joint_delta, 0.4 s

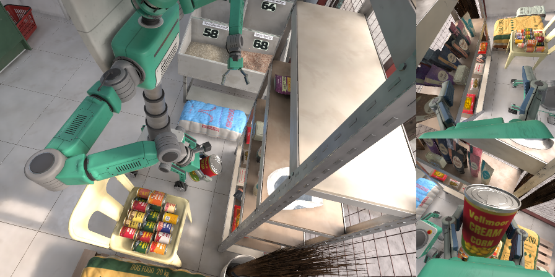R joints 104 99 83 131 84 58 16, 426 -454 1080, 59 23 -77, 32 -95 -3, 73. L joints 113 46 51 128 62 13 32, 439 89 1018, 28 -73 -62, -94 -35 0, 116. Torso joints 368. Base. Camera 451 -815 1844, -6 54 -84, 96 26 9

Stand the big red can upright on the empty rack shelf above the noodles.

R582434565474572547518491 L500501501501499501500500 B500500500
